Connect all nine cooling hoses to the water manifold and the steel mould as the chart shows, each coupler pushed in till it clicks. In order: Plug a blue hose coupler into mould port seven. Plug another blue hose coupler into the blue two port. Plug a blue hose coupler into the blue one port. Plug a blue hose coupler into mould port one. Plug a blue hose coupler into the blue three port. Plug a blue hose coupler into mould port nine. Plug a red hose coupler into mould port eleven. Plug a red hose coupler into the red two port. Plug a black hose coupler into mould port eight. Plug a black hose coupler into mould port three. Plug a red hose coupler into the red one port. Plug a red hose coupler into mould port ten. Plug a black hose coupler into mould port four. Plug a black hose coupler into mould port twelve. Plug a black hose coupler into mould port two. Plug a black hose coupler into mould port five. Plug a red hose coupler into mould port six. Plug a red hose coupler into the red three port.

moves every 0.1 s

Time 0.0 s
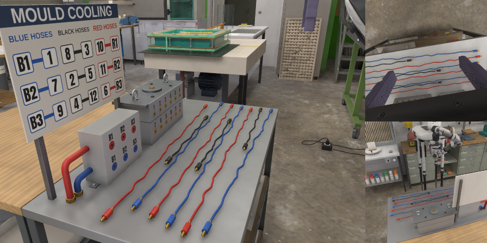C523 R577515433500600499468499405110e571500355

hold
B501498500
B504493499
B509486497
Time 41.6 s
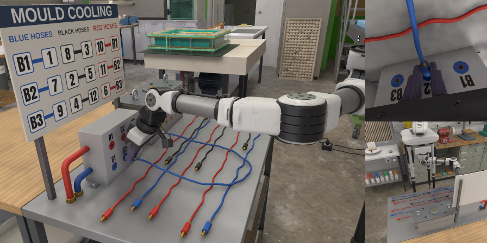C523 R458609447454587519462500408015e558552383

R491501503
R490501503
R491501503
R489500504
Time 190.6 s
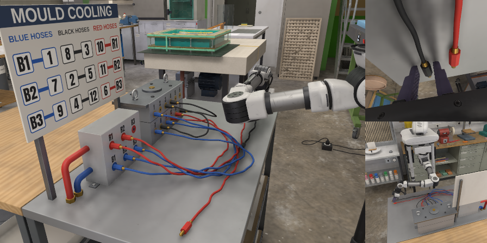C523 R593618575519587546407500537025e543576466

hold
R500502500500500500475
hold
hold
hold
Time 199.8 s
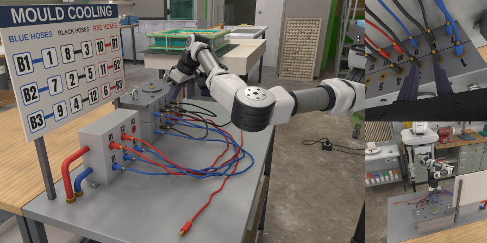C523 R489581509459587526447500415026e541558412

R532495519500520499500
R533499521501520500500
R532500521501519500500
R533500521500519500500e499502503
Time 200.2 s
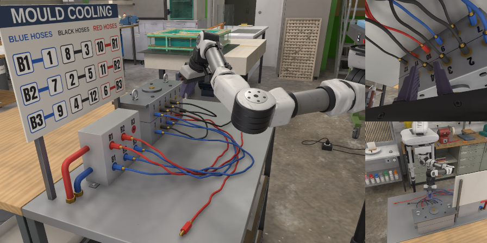C523 R501580516466587535428500431026e541560413

R533501521500520499500
R533502520500520499500
R533501520501520499500
R533501520501520500500
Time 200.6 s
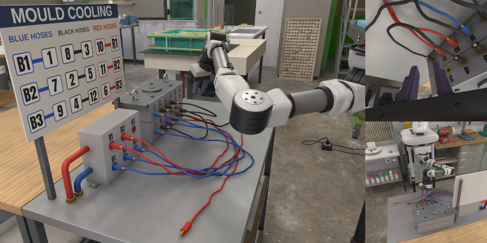C523 R516580525479587544410500456026e541561415

R533500520500520500500
R533501519500519500500e497502512
R533502519500519500500e497502513
R533505519500520500500e497503515
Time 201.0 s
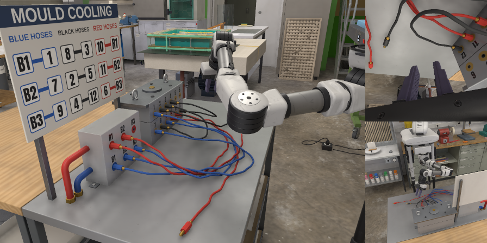C523 R530580532491587548402499482026e539563420

R533507519500520499500
R532510519501519499500
R530514518501519499500
R528518516500520500500
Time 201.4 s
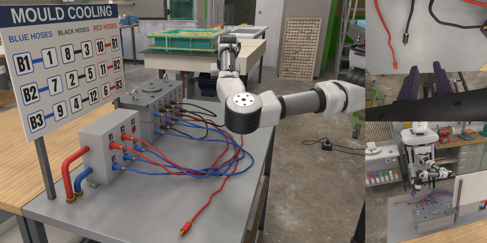C523 R543584540505587549400500510026e539567427

R526523514500520500500
R523526512500520500500e501515512
R518530509500520499500e502516510
R514531507500519499500e503517509
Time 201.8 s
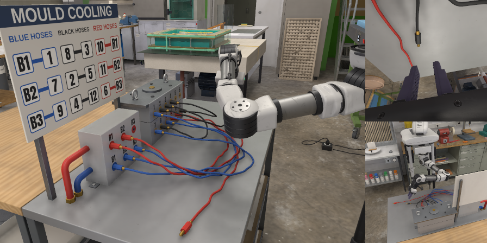C523 R552594545519587546407500537026e539573432

R510530505501517499500e504518507
R507525503501514500500
R503515501500508500500
R501505500
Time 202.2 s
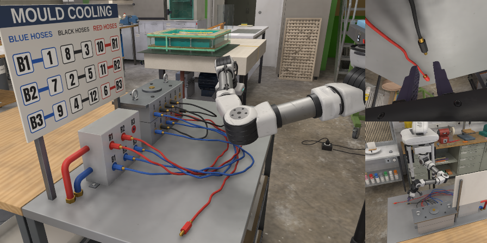C523 R555605547528586542416500555026e540578435

hold
hold
R500508500
R500516500500499500500
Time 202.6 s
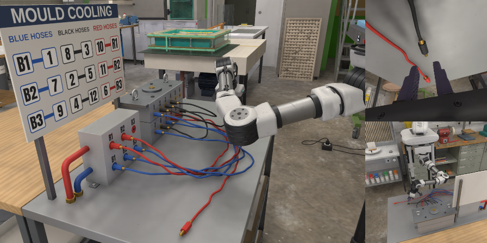C523 R555605546528587542416500555026e540579435

R501522500500498500500
R500522500500498501500
R500519501
R500516500
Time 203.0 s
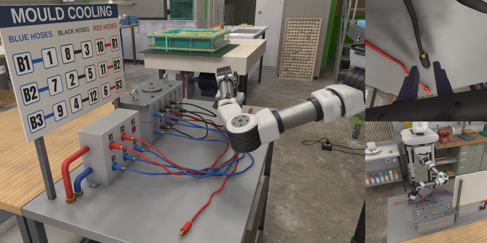C523 R555615547526587542415500553026e542584434

R500513500
R500512500e501502498
R500507500e500500499
hold
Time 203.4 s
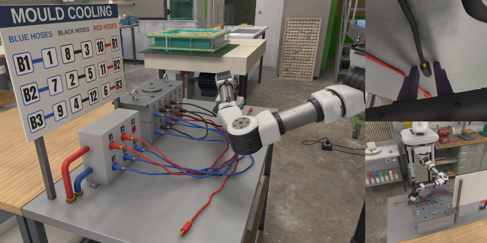C523 R555618547526587543415500553026e543585433

hold
R500501500500500500474
hold
hold
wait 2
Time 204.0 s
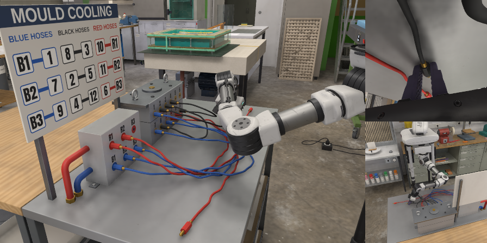C523 R555618547526587543415500553015e543586433

hold
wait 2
R500491500500498500500
R499480500500495500500
R498472500500490500500
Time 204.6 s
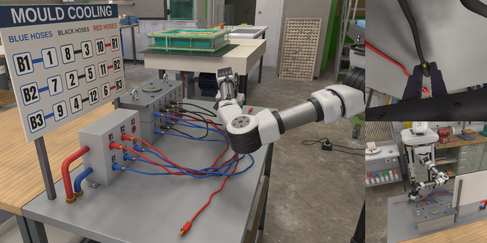C523 R555613547524587544413500549015e542584433

R497472499500485500500
R496472499500481500500e495483494
R495473498500480501500e495482494
R494472498500480501500
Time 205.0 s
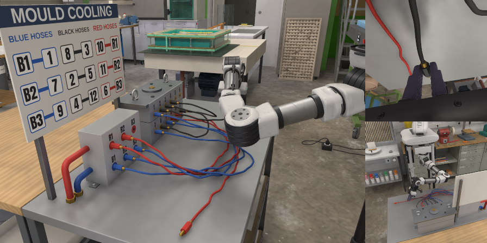C523 R554602546512587548403499525015e540578431

R493472497501481500500
R491473497500481500500
R489474496500481500500
R487475496500481500500
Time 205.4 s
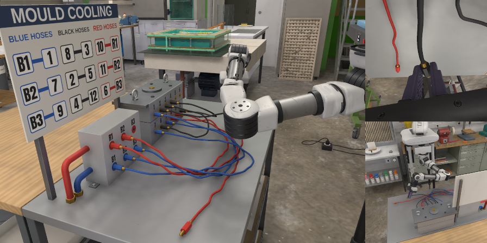C523 R550591544499587550400499498015e539572431

R484477495500480500500e497482500
R481479495500480500500e497480500
R478481495500481501500
R475484495500481501500
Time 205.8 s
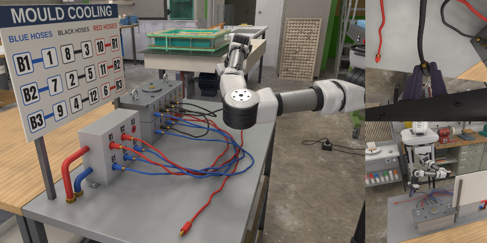C523 R542583542485587548404499471015e538564431

R474487495500480500500
R473491494500480500500
R472494494500481500500
R471496494500481501500e499489501
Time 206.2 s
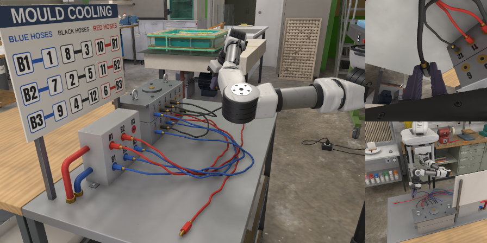C523 R531580540473587542416500446015e537561431

R471498495500480501500
R471500494500480501500
R471500494500481500500
R471501494500481500500
